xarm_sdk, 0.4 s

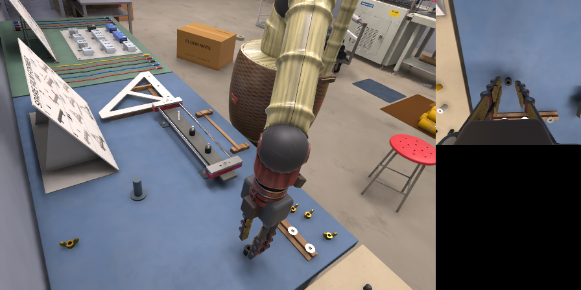R 441 607 53, 0 -1 -100, 19 -98 1, 34. Base. Camera 702 879 605, -36 -69 -63, -92 38 11
arm.set_servo_cartesian([441.3, 607.3, 52.6, 179.6, 0.2, 11.2])
arm.set_gripper_position(217)
base.move(0.0, 0.0, 0.0)

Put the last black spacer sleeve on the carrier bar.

arm.set_servo_cartesian([441.3, 606.8, 44.5, 179.9, 0.0, 11.2])
base.move(0.0, 0.1, 0.0)
